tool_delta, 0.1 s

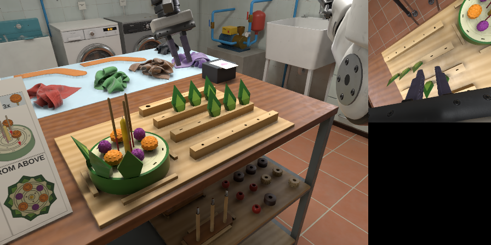R -9 206 718, 27 93 -25, -92 18 -34, 23. Base. Camera 1273, -2 50 87, 100 3 0

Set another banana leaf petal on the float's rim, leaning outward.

R471494500492508533500 B500500500
